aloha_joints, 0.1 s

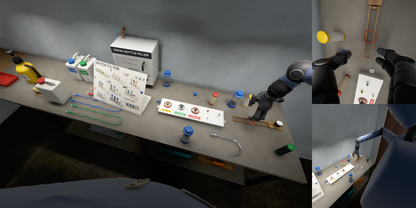R joints 98 56 -121 103 -60 -11 -51, 764 -434 120, 18 -5 -98, -98 -11 -18, 71, tips 0 -47 176, 15 46 178, -15 46 178. Torso joints 802. Base. Camera 128 12 830, 58 17 -79, 28 -96 -1
[1.707, 0.970, -2.105, 1.801, -1.047, -0.190, -0.885, 0.46, 0.000, -0.047, 0.176, 0.015, 0.046, 0.178, -0.015, 0.046, 0.178, 0.802, 0.000, 0.000, 0.000]

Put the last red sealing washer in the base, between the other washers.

[1.686, 0.950, -2.118, 1.653, -1.083, -0.027, -0.941, 0.47, 0.000, -0.048, 0.176, 0.015, 0.046, 0.178, -0.015, 0.046, 0.178, 0.800, 0.000, 0.000, 0.000]
